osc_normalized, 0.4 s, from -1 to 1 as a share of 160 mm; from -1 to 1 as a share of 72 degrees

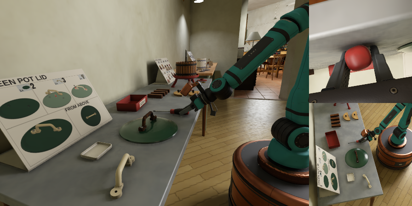R 551 -232 15, 64 -50 -58, 61 79 0, 32. Camera 924 527 319, -27 -92 -28, -96 29 -5

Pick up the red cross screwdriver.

[0.017, 0.002, 0.116, 0.049, 0.063, -0.016, 1.00]
